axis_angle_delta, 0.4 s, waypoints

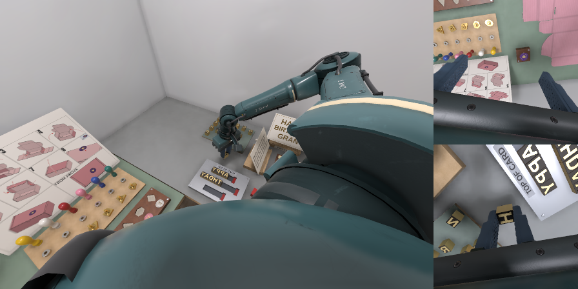R 362 -342 76, 1 0 -100, 8 100 0, 23. L 433 392 400, 0 0 -100, 0 100 0, 110. Base. Head -41 49. Camera 88 -51 594, 49 -43 -76, -66 -75 0

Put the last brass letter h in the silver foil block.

right position: -8.3 3.8 -0.8; rotation: 0.00 0.01 1.00 22.3; gripper: 0.0
left position: 0.0 0.0 0.0
base: 0.0 0.0 0.1
